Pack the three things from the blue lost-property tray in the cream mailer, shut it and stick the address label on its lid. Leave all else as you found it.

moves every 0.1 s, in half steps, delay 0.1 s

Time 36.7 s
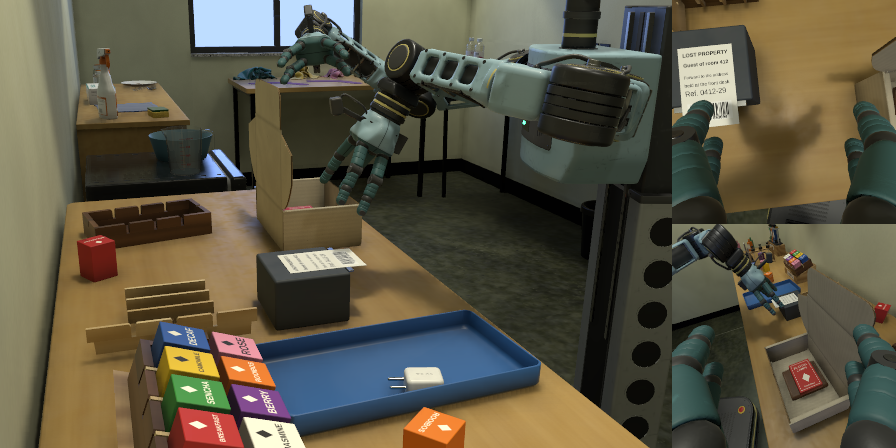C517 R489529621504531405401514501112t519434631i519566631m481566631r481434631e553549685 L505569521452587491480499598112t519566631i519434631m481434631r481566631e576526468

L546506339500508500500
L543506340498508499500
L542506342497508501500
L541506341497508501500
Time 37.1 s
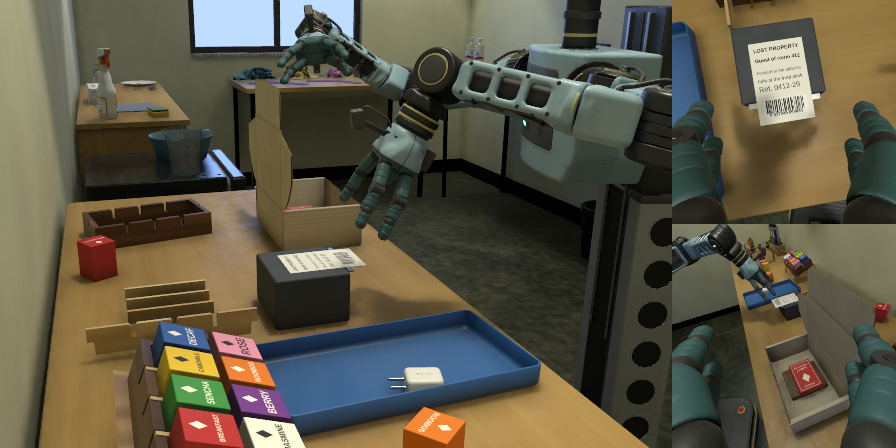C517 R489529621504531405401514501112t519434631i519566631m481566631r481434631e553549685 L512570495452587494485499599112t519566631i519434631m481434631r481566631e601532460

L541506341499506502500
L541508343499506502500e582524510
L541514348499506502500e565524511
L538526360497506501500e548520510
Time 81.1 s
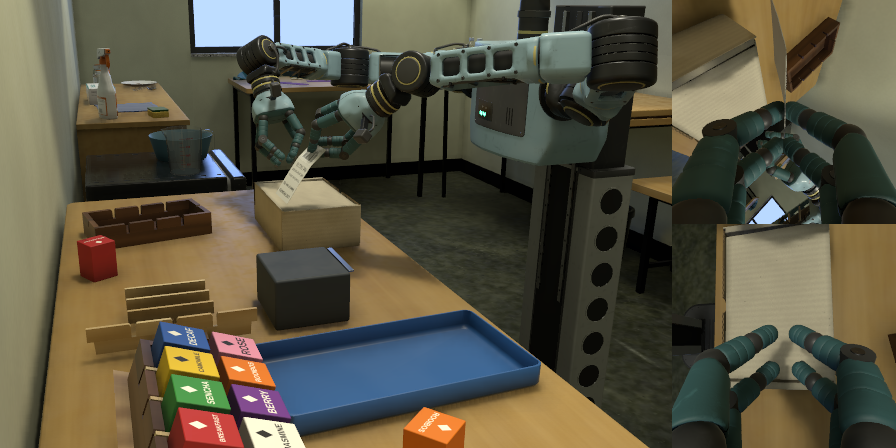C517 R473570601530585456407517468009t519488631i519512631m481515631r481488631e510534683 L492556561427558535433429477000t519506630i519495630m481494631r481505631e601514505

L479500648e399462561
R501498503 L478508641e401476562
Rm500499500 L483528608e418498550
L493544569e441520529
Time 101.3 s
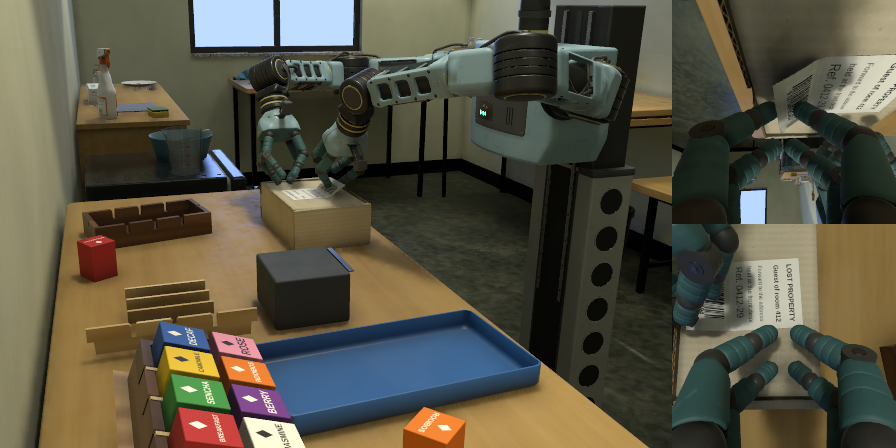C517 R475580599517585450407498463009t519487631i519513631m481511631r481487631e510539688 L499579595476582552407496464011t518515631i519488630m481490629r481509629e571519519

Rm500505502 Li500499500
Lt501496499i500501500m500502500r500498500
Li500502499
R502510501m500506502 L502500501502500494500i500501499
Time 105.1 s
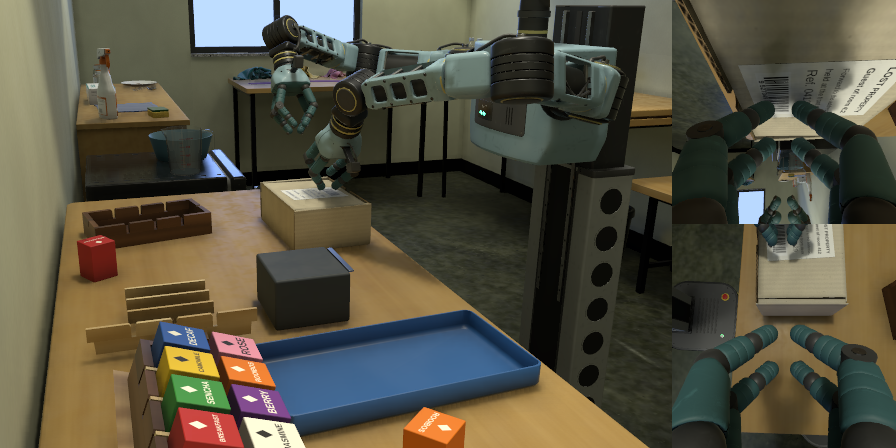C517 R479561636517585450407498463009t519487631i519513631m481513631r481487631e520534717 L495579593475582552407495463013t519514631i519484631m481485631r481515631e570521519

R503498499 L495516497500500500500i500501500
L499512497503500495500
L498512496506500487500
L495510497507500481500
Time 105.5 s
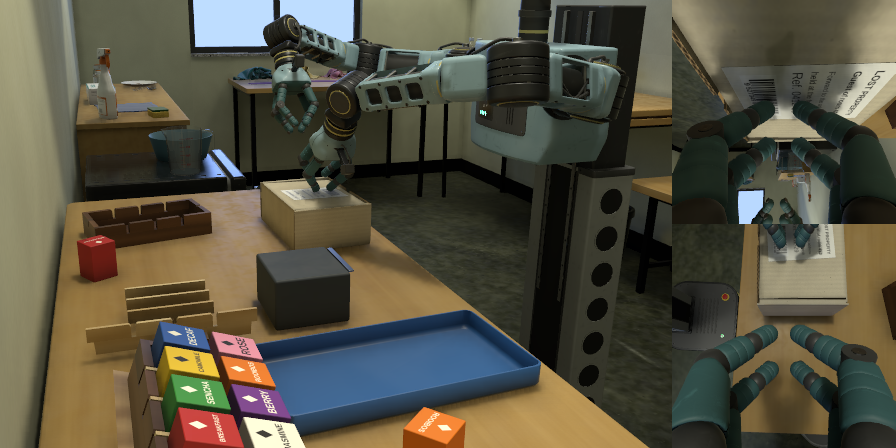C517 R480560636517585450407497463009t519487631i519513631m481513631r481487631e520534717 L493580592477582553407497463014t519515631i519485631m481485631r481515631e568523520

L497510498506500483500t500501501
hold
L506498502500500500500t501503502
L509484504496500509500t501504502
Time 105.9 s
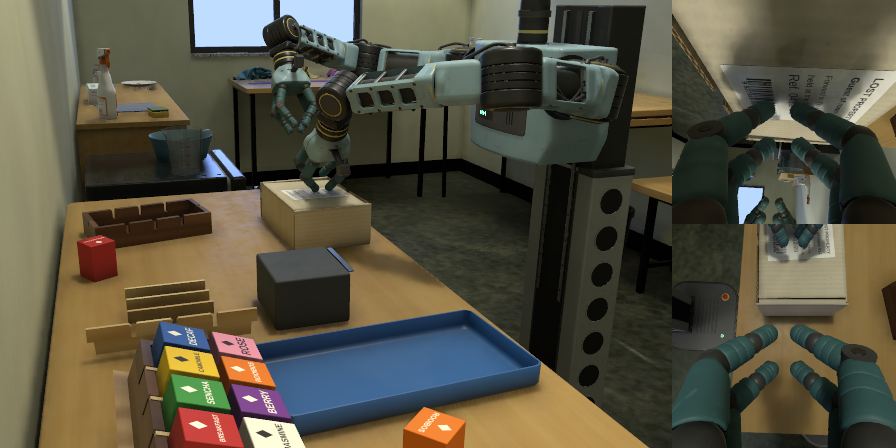C517 R479561636517585450407498463009t519487631i519513631m481513631r481487631e520534717 L492580592483582555407506463012t518513630i519485631m481485631r481515631e567524521

L513466506494500517500
L516450505492500523500
L516454505493500522500t500499500
hold
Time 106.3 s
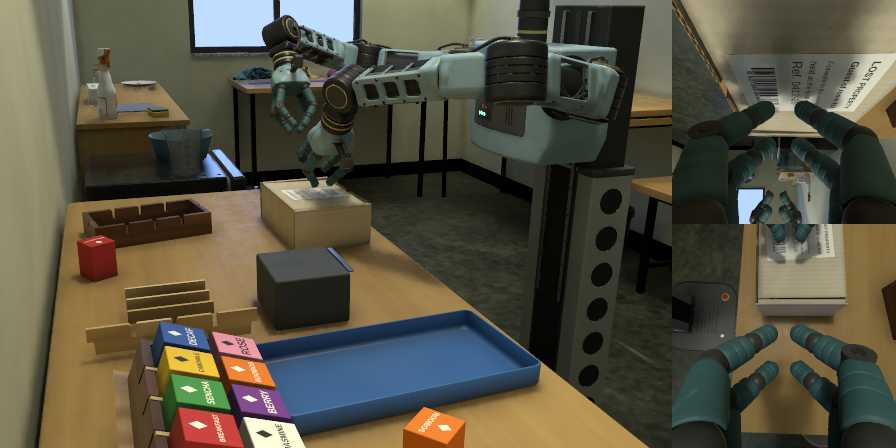C517 R479561636517585450407498463009t519487631i519513631m481513631r481487631e520534717 L493577592477582553407497463015t519516632i519485631m481485631r481515631e569521520

L506488502
hold
hold
hold
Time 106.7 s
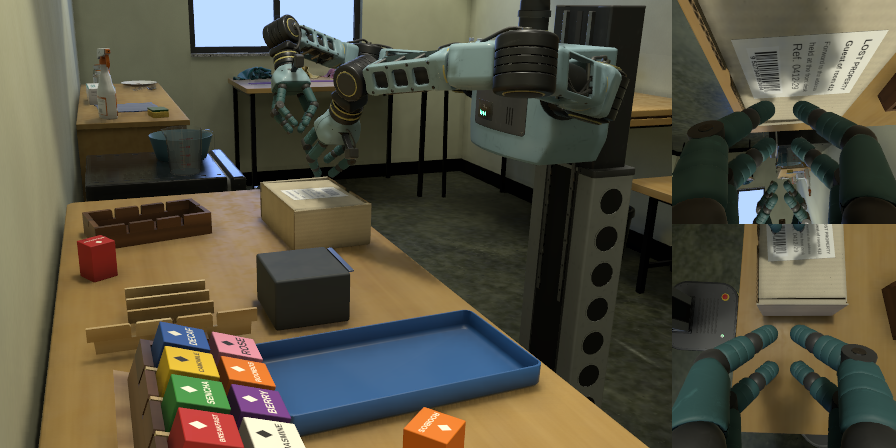C517 R479561636517585450407498463009t519487631i519513631m481513631r481487631e520534717 L494573593472581551408491463014t519515632i519485631m481485631r481515631e571518519

hold
hold
R504498498 L504498498
hold
hold
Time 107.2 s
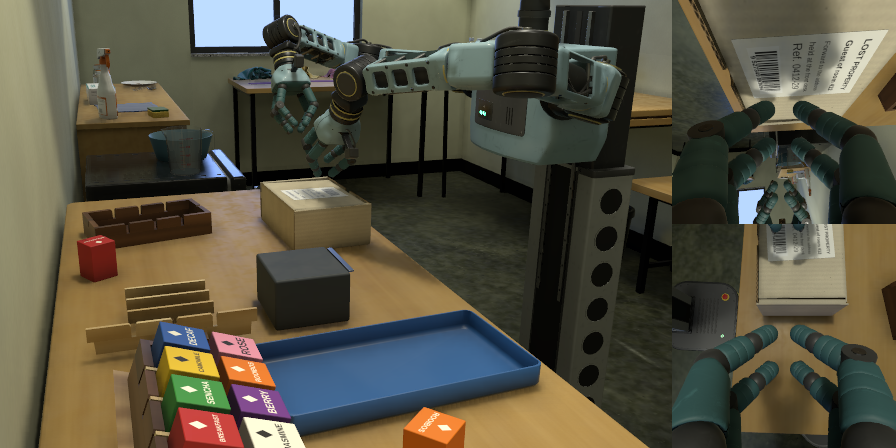C517 R479561636517585450407498463009t519487631i519513631m481513631r481487631e520534717 L494573593472581551408491463014t519515632i519485631m481485631r481515631e571518519

hold
hold
Rt500492500i500508500m500507500r500492500 L529466466496500509500t500508500i500492500m500492501r500508501
Rt500480500i500520500m500519500r500480500 L556436431493500519500t500520500i500480500m500480501r500520501e584470447
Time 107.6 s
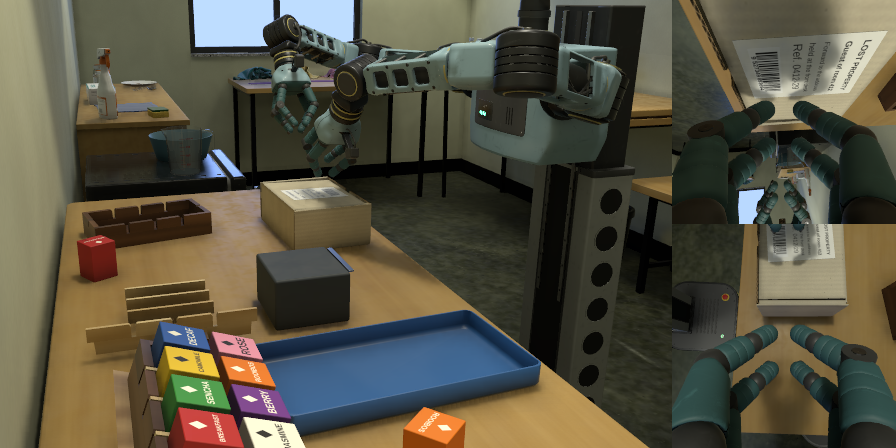C517 R479561635517585450407498463010t519487631i519513631m481514631r481487631e520534717 L495573592472581551408491463014t519515632i519485631m481485631r481515631e571518519

Rt500470500i500530500m500530500r500470500 L581424395488500526500t500530499i500470499m500470500r500531500
Rt500465500i500536500m500537500r500464500 L595436378489500528500t500535499i500464499m500464499r500536499
Rt500473499i500529499m500529499r500471499 L600452370489500528500m500473499r500527499
L601462365489502528500
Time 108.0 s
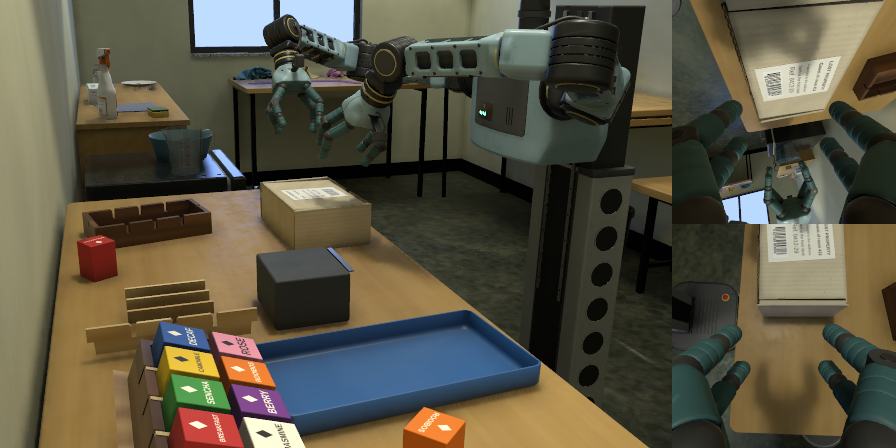C517 R480560635517585450407498463078t519452632i519546632m481546632r481454632e520534717 L506562576460579546410476464082t519551632i519452632m481452632r481548632e588515509

Ri500508499 L602466363487502527500
L598468370488502526500t500501500i500498500
L571478408491500518500
L540488449
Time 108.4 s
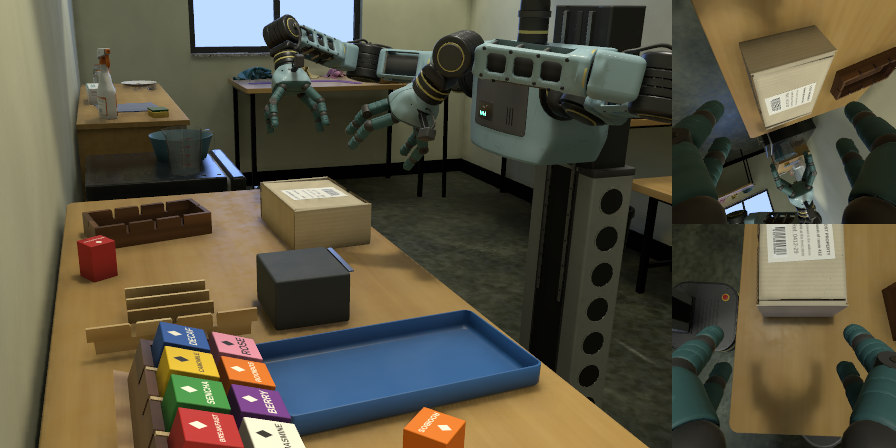C517 R480560635517585450407498463100t519442631i519558631m481558631r481442631e520534717 L522556555448574542415460466100t519558631i519442631m481442631r481558631e616524500

hold
hold
hold
L504498500
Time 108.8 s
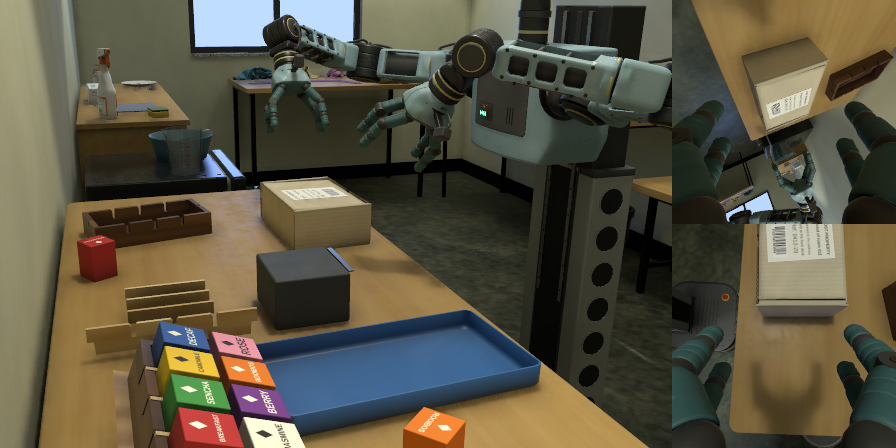C517 R479561635517585450407498463100t519442631i519558631m481558631r481442631e520534717 L525556551446574541416457466100t519558631i519442631m481442631r481558631e624528500

hold
hold
R502500501
hold
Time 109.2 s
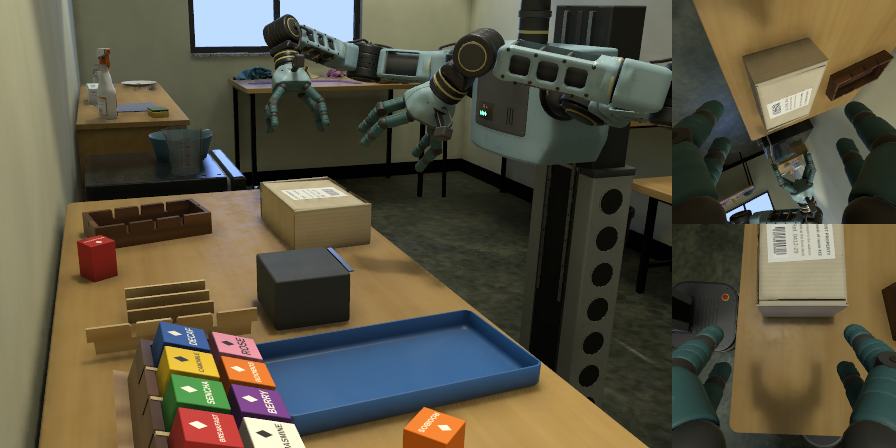C517 R479561635517585450407498463100t519442631i519558631m481558631r481442631e520534717 L525555551446574540416457466100t519558631i519442631m481442631r481558631e625528500

hold
hold
hold
hold
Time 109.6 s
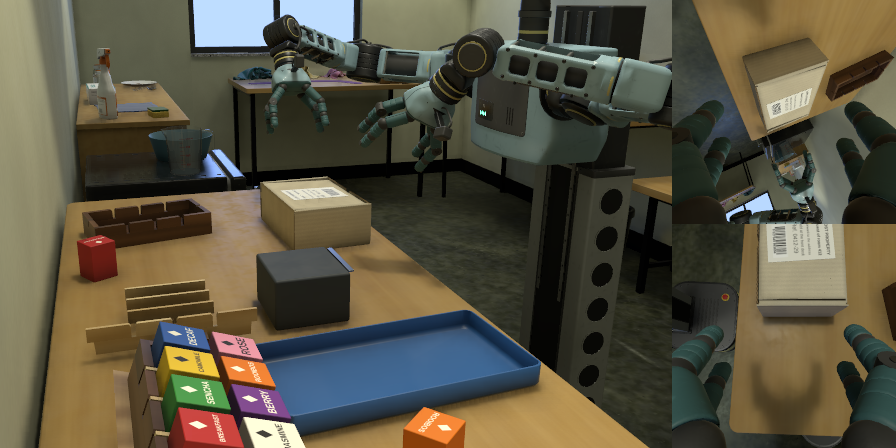C517 R479561635517585450407498463100t519442631i519558631m481558631r481442631e520534717 L525556551446574540416457466100t519558631i519442631m481442631r481558631e625528500

hold
hold
hold
hold
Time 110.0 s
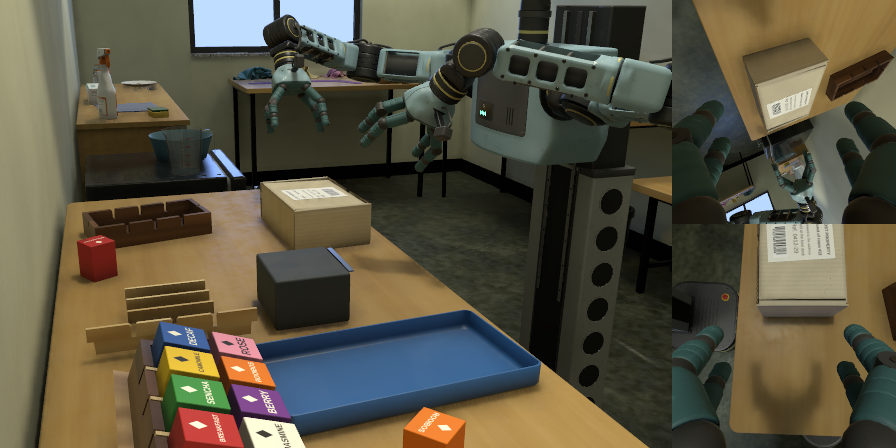C517 R479561635517585450407498463100t519442631i519558631m481558631r481442631e520534717 L525556551446574540416457466100t519558631i519442631m481442631r481558631e625528500

done
